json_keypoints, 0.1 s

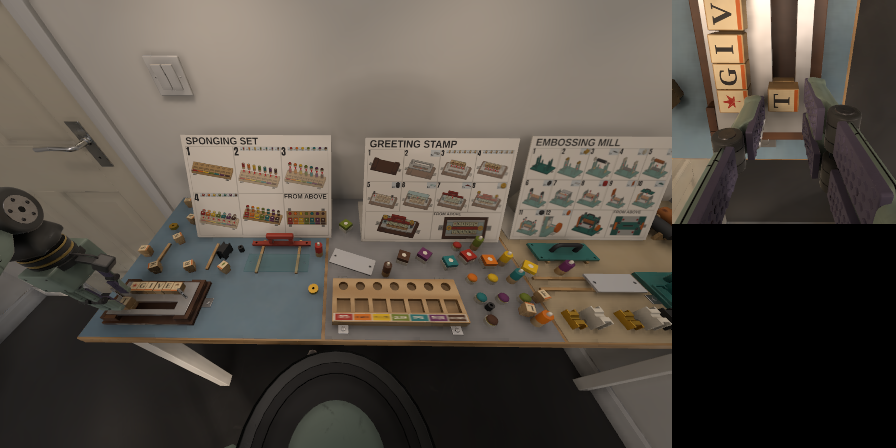R 467 485 77, 0 0 -100, -100 1 0, 27. Base. Head 0 46. Camera 237 0 539, 70 0 -72, 0 -100 0
{"arm": {"points": [466.8, 485.4, 197.2, 490.7, 484.8, 77.3, 443.2, 485.3, 77.2]}, "base": [0.0, 0.0, 0.000], "head": [-0.001, 0.799]}

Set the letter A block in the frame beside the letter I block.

{"arm": {"points": [467.0, 485.4, 225.2, 490.7, 484.8, 105.2, 443.2, 485.3, 105.2]}, "base": [0.0, 0.2, 0.000]}
